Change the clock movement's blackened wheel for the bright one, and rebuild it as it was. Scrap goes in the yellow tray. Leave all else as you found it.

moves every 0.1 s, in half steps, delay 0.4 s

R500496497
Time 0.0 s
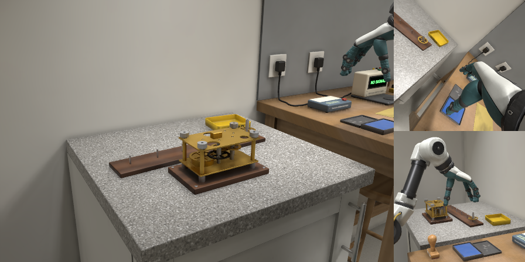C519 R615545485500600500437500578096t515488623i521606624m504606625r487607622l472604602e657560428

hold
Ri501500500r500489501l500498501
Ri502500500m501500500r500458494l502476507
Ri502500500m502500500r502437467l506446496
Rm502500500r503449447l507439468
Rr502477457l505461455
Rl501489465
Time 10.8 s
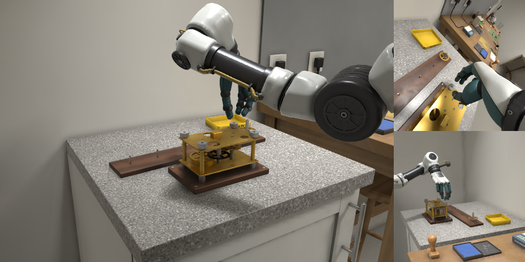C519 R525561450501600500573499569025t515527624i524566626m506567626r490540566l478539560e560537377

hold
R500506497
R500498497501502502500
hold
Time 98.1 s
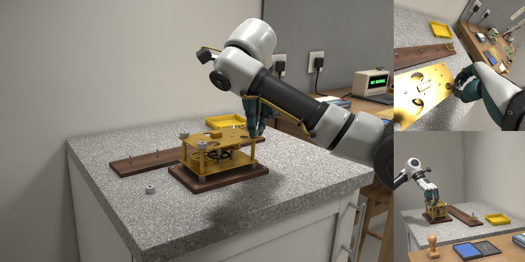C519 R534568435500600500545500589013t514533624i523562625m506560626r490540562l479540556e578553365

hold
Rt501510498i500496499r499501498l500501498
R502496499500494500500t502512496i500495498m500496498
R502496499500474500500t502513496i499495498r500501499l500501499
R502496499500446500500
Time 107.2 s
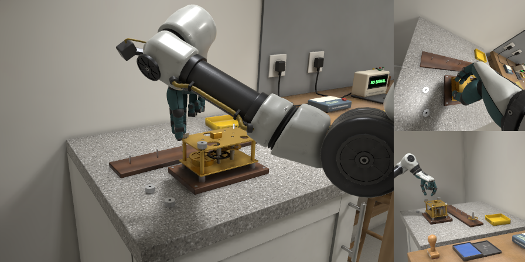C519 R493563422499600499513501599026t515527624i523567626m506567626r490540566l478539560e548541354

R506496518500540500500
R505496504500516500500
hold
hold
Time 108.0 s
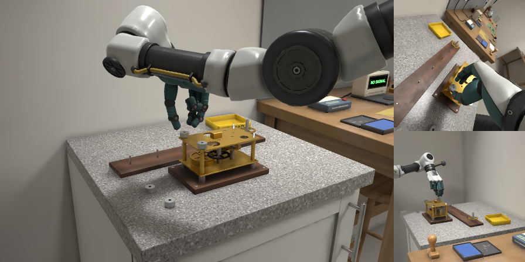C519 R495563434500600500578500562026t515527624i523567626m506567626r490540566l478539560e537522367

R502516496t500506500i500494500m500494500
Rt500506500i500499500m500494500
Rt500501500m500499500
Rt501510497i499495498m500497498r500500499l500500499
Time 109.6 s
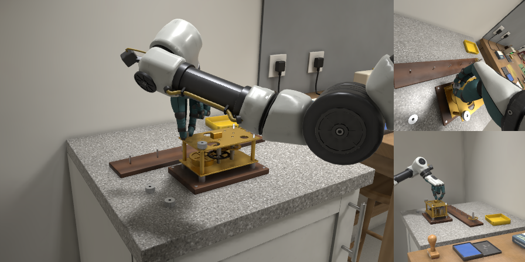C519 R495568434499600499503501600010t515534624i525560626m505557625r491540559l479540553e556544361

R500496497498372501500
R499496496498374501500t503522492r500502499l500501499
R499496496498374501500
R499496496498380501500
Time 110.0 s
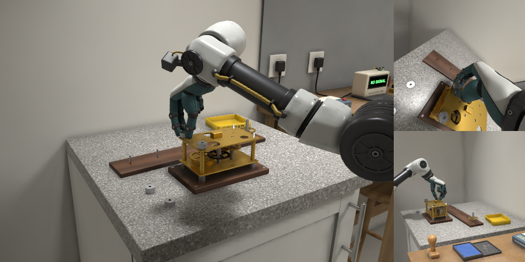C519 R495568434500600500428501570010t515534624i524560626m505558625r490541557l478541552e571547371

R501496494498390501500
R501496494500400500500
R501496494500410500500
R501496494500424500500
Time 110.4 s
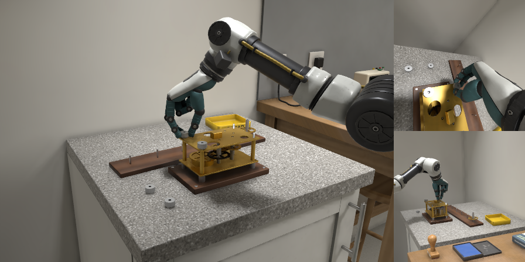C519 R495568435500600500400500494010t515534624i524560626m505558625r490543556l478542551e572537386

R501496494500452500500t502513496i498492498m500495498
R504496495500500500500t500501500i500499500m500499500
R504498495502544499500t500498500i500502500m500502500
R505498496502574499500t500497500i500504500m500504500
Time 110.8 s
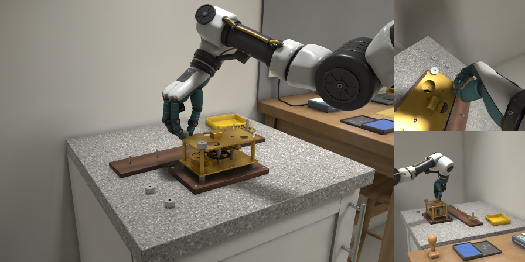C519 R495568435500600500423500436010t515534624i524560626m505557625r490543556l478542551e559522392

R504498495500586500500t501496499i500506499m500507499r500499502l500499501
R502496496500600500500m501507500r500498504l500499503
R502496496501612502500i500502500r500499503l501497504
R499496496501620502500m501501500r500499506l500499504
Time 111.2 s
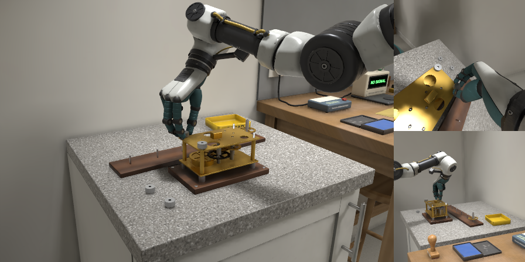C519 R495568435501600500421500439015t514531625i524561626m505559625r490543556l478542551e563527390

R499496496501624502500i499499500m500499500
R499496496500626500500t500500501l500500502
R499496496502628499500r500500502l501500502
R499496496502628499500t500501500r500500502
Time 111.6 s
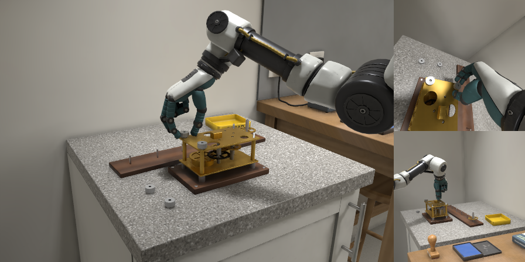C519 R495568434501600499400501501024t515528624i524566625m506566625r490541559l478540554e575542382

R499498496502628499500l500500502
R500496497502628499500r500500502
R499496498500630497500r500499501l500500501
R499494498500624497500
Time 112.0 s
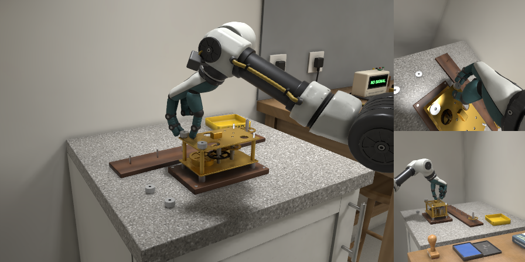C519 R495568434499600499433500574023t515528625i523565625m506565625r490541564l478540557e567548366

R498496497500622497500
R500494497502610496500t500504500i500496500m500495500l501499501
R500494497500590497500
R502494496502558499500t500504500i500496500m500495500
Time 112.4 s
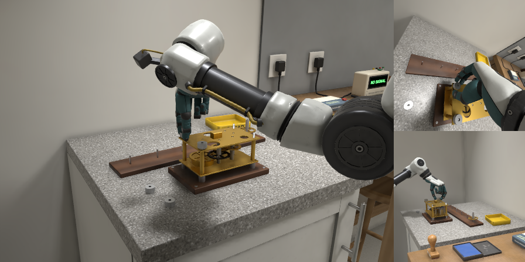C519 R495569434499600499511501599022t515529624i523565625m506565625r490540566l478540559e551540361

R502494496500506500500t500504500i500495500
R502496496500456500500t501505498i500498499m500497498
R502496496500416500500t502513496i499494498m500493497r500500497l500500498
R502496496500394500500t502519493i498492497m500491496
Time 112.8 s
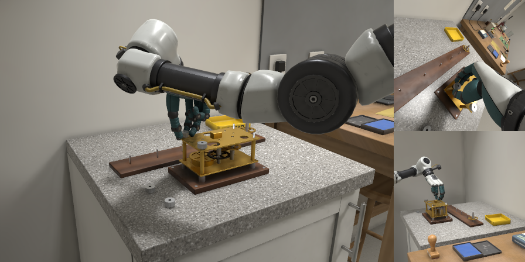C519 R494568434500600500570500571016t515531624i524562625m506562625r490540566l479539559e539525366

R503496498501380502500t500517494r500500497l501500497
R502496499501376502500t500518493i498490496m499491496r500500497l501501497
R502496499501374502500t500519493i499489496r500500497
R502494499500372500500r500500497l500500498
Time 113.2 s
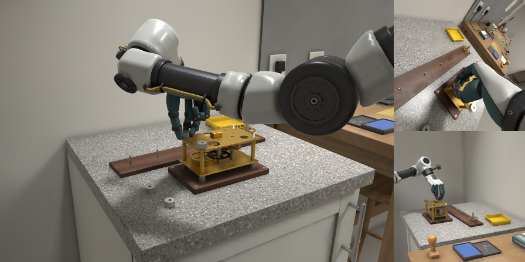C519 R495568434500600500546500589013t517534624i524561625m506560625r490540565l479539558e547537361

R502494499500370500500r500500497l500500498
R500494497500372500500
R500494497501372502500r500501498l500501498
R500496497498374501500
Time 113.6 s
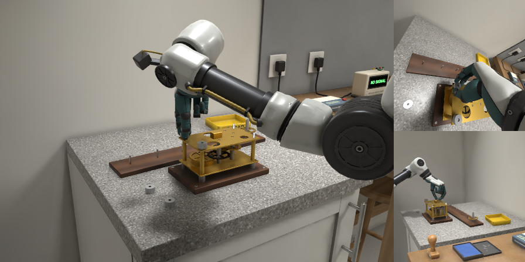C519 R495569434500600500467500594011t517534624i524561625m506559625r490540561l479540555e563547364

R500496497498374501500
R500494497497378500500r499501499l500501499
R500494497498388501500
R500494497498398501500
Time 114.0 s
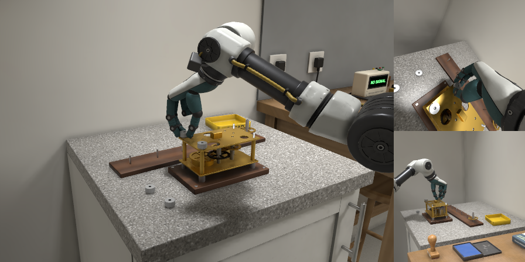C519 R495568434501600501408500539011t516534624i524561625m505559625r491540558l479540553e574544378

R500494497498408501500r500501499l500501499
R499494496500420500500
R501494494500438500500
R501494494500464500500r500502499
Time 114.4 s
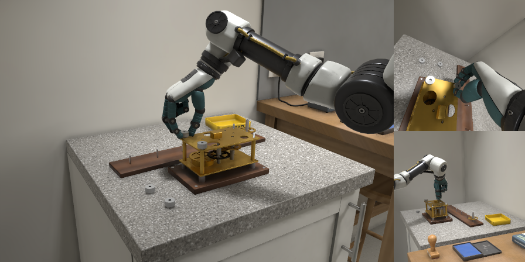C519 R495568435501600500407501463011t516534624i524561625m505559625r490541557l478541552e567531389

R501494494500486500500
hold
hold
R502496496502522499500t500513496i498494498m500495498
